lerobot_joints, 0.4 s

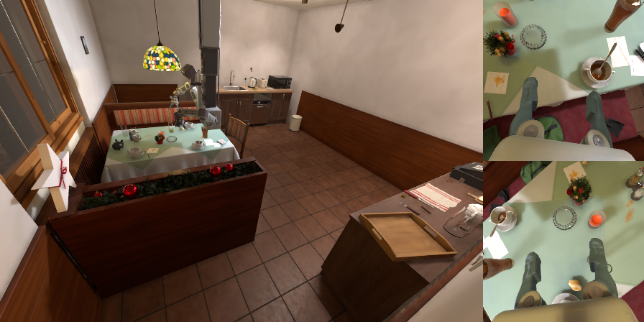R joints 162 8 -57 111 -72 -46 116, 328 -329 327, 28 51 -81, 89 -45 3, 72. L joints 142 45 50 116 32 -49 64, 332 109 288, -15 -58 -80, -90 42 -13, 72. Torso joints 446. Base. Camera 561 1886 1028, -40 -74 -54, -90 42 9
{"right_j1.pos": 162.3, "right_j2.pos": 7.8, "right_j3.pos": -56.8, "right_j4.pos": 111.2, "right_j5.pos": -72.1, "right_j6.pos": -46.2, "right_j7.pos": 116.1, "right_grip.pos": 100, "left_j1.pos": 142.1, "left_j2.pos": 45.3, "left_j3.pos": 49.7, "left_j4.pos": 116.1, "left_j5.pos": 32.3, "left_j6.pos": -49.4, "left_j7.pos": 63.6, "left_grip.pos": 100, "t1.pos": 446.2, "forward.pos": 0.0, "left.pos": 0.0, "turn_left.pos": 0.0}

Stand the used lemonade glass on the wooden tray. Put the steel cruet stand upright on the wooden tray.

{"right_j1.pos": 162.4, "right_j2.pos": 7.7, "right_j3.pos": -57.0, "right_j4.pos": 111.4, "right_j5.pos": -72.1, "right_j6.pos": -46.3, "right_j7.pos": 115.9, "right_grip.pos": 100, "left_j1.pos": 142.1, "left_j2.pos": 45.4, "left_j3.pos": 49.8, "left_j4.pos": 116.4, "left_j5.pos": 32.3, "left_j6.pos": -49.2, "left_j7.pos": 63.8, "left_grip.pos": 100, "t1.pos": 446.2, "forward.pos": 92.1, "left.pos": 46.2, "turn_left.pos": 0.0}
